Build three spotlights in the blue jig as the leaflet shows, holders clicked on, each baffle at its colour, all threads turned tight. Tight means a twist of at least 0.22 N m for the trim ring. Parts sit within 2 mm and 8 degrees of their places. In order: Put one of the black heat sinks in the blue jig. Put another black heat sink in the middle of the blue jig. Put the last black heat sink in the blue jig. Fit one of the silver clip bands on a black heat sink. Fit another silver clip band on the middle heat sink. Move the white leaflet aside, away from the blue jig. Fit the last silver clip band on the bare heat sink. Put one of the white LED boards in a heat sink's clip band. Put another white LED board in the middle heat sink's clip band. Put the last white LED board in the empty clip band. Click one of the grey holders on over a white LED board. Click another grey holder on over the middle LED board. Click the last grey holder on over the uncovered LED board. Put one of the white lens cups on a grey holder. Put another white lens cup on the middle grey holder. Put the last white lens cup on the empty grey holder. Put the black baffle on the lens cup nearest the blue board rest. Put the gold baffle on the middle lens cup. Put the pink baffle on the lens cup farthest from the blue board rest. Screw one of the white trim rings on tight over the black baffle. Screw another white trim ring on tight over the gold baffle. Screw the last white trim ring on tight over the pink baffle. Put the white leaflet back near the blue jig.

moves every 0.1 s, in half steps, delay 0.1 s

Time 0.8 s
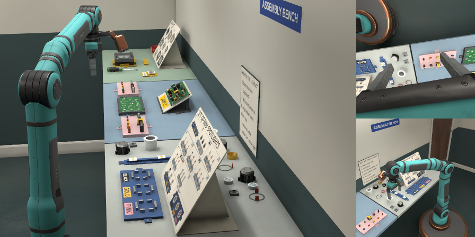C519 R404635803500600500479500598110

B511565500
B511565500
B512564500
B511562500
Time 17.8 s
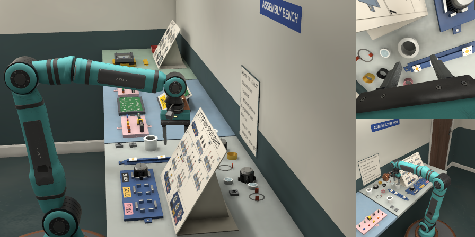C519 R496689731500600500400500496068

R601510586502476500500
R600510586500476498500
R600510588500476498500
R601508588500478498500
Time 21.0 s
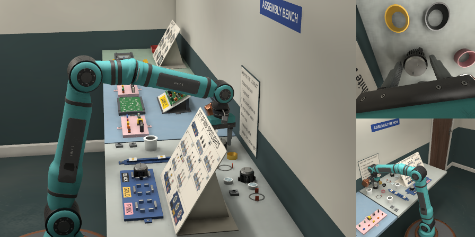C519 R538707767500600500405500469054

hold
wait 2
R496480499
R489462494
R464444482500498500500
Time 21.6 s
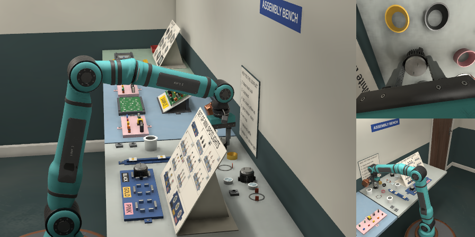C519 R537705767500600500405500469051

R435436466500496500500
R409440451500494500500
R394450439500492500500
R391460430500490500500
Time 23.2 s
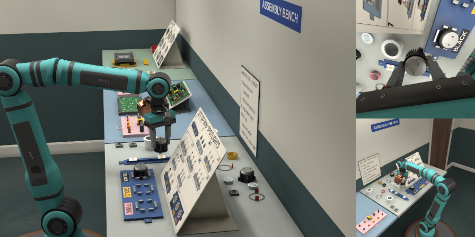C519 R474686713500600501419501441051

R433494381497484500500
R443498376497486500500
R452502372497486500500
R466514370497488500500
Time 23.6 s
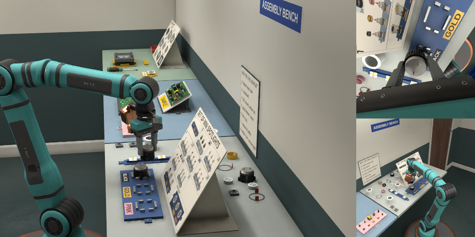C519 R464685693501600501425502434051

R480528374496490502500
R497548391497492503500
R505562416497494503500
R508562446499496501500
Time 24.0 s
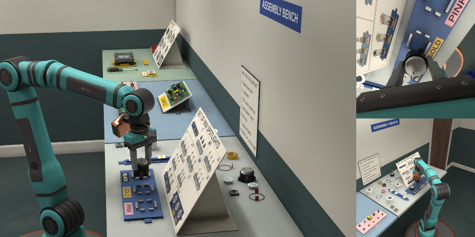C519 R462691675500600501428501430051

R505548472
R503528489
hold
hold
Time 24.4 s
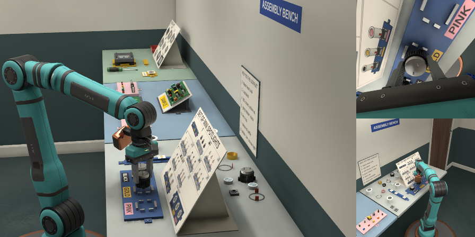C519 R463699670500600500429500429051

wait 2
R497502500
R499506501
R497508503
R497510503
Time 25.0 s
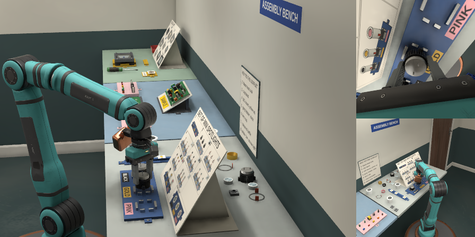C519 R463700670500600500429500429051

R497512500
R497514500
R499516501
R497516500
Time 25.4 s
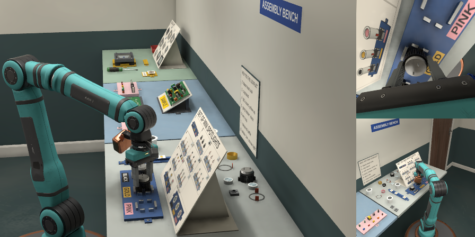C519 R463703670500600500429500429051

R497510500
hold
hold
hold
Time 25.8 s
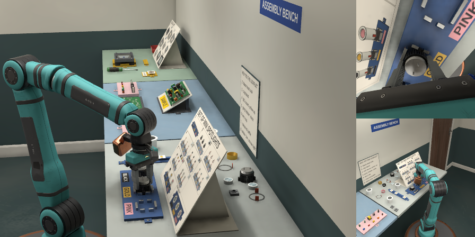C519 R463705670500600500429500429051

R497500500500500500513
hold
hold
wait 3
R499478501
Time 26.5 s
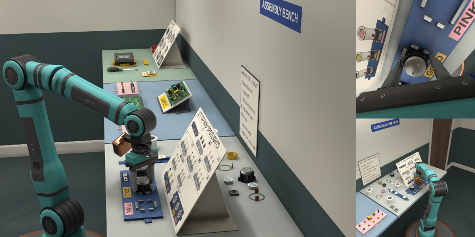C519 R463705670500600500429500429064

R499456501
R499428501500502500500
R497408503500510500500
R499386513503534503500
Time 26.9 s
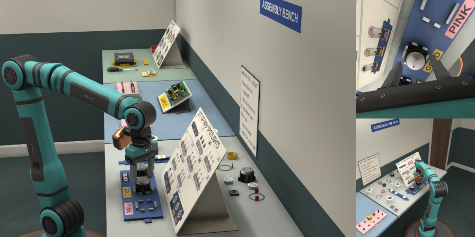C519 R463697671500600500429500430064

R499374524507560504500
R501376538510580506500
R504384547513590506504
R507398556516596504500
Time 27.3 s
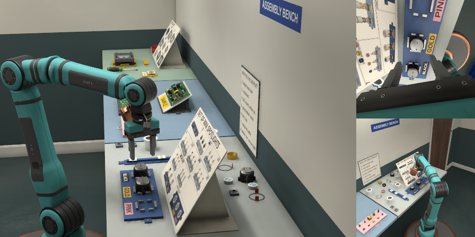C519 R463674676498600505406500465068

R510410563516598501500
R514422568516598499500
R517430570516598498500
R522438570516598496500
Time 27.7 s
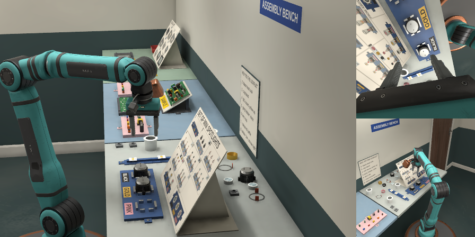C519 R466660687504599514403500523068

R525444570515596493500
R529450570514596491500
R533454570512598489500
R537460569510598488500
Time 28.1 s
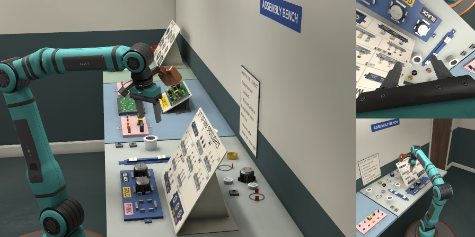C519 R470652697515598516426500568068

R541464568508598486500
R545468567506598485500
R549472563504598482500
R553476560502596482500
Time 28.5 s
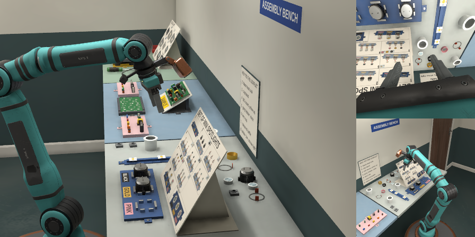C519 R477646709528596507477500597068

R555480555499594482500
R562484552498594484500
R569488548496594485500
R577492541494596485500
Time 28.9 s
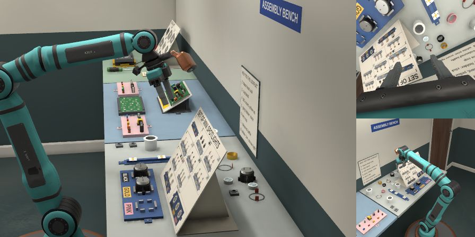C519 R487643718535593487533500594068

R582496534492596486500
R592504524490596488500
R597510512489596491500
R607518498488594493500
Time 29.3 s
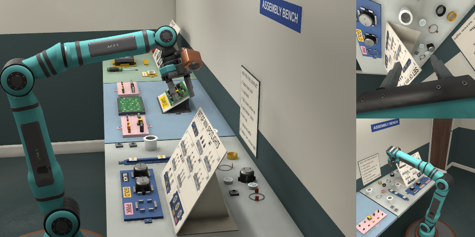C519 R502642724528589463580500561068

R612524483487590494500
R616532466490570497500
R616540453492546499500
R612548442496524500500
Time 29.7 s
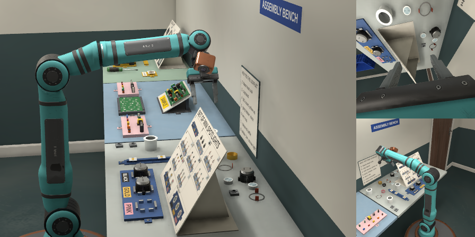C519 R525648720507585448599500513068

R606554433
R600564428
R590572426
R580584427
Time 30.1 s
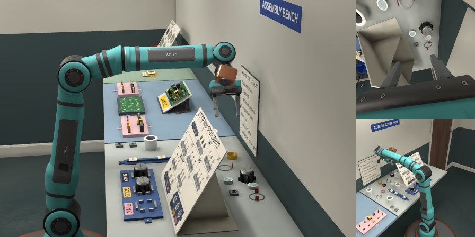C519 R543659708504585447600500508068

R571594430
R555600439
R541602451
R526598467
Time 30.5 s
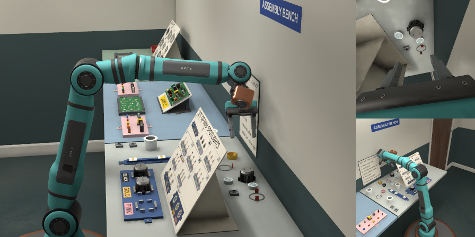C519 R553674698504585447600500508068

R516590478
R507572489
R502554496
R500532498
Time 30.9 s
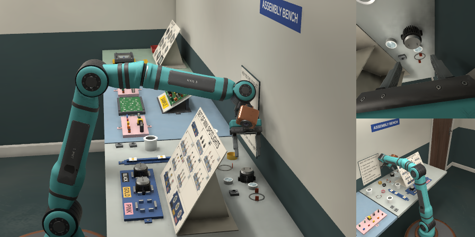C519 R556689694504585447600500509068

R498514500
hold
hold
hold
hold
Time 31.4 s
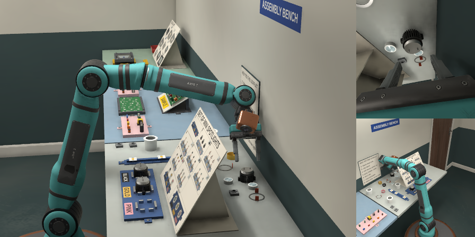C519 R556692694505585447600500509068

hold
R498496502
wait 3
R498510500
R496526502
R496544502
R496552502
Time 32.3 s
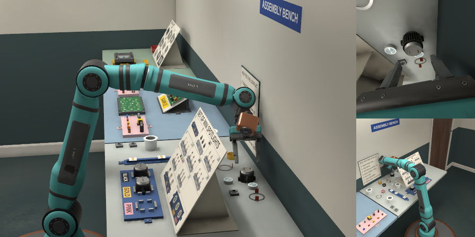C519 R556696694505585447600500509068

R498552500
R498546500
R498536500
R498526502
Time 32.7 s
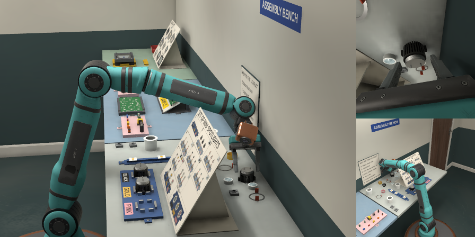C519 R556704694505585447600500509068

R498514502
hold
hold
R498498500500500500475
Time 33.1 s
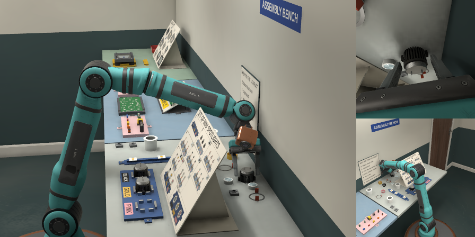C519 R556707694505585447600500509068

hold
hold
hold
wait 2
R496478500
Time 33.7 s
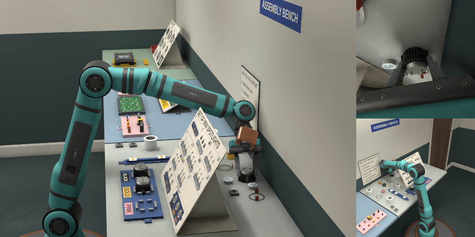C519 R556707694505585447600500509051

R494458499
R490426497500496500500
R485404494498492500500
R478384486498486498500
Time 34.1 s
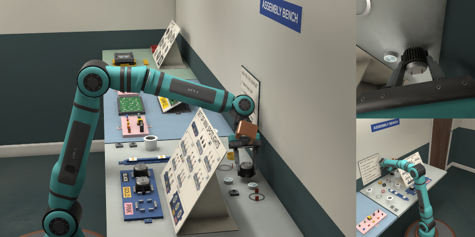C519 R555700694505585447599500510051

R470372481496482498500
R466366474496478498500
R463364471494476498500
R460366468494472498500
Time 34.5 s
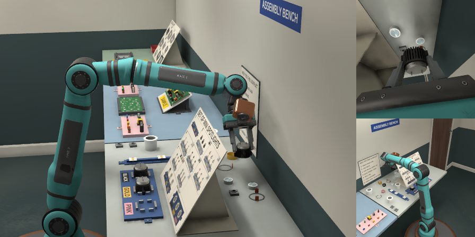C519 R550675689513584447597500523051

R455368467494470498500
R450372463494466498500
R446376460494464497500
R440380458494462497500
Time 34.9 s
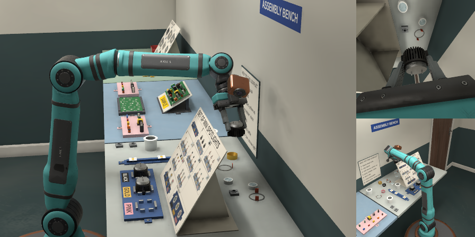C519 R542654683524582448591500542051

R432386454495460495500
R418404450495458495500
R406424447495454496500
R394454443495454496500
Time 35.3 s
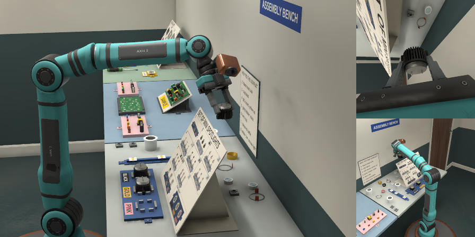C519 R532638675536580453580500560051

R387482444497452496500
R386514445498454499500
R390540448500454500500
R398566451500456500500
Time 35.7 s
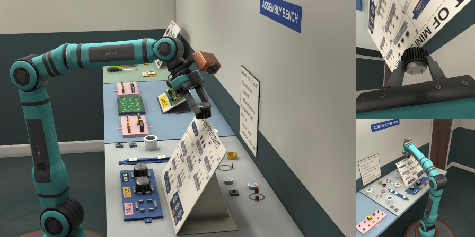C519 R513636665549579464559500580051

R405582453501458501500
R412594456500460503500
R419600458501460504500
R423606459500462507500
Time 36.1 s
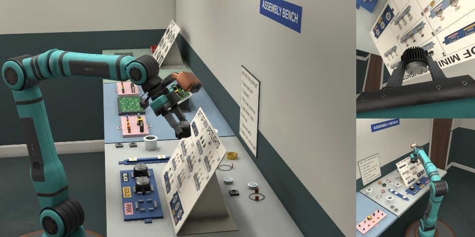C519 R497651657556580478537500593051

R425610460502462506500
R427612460501462506500
R430612461501464506500
R432614461500464506500
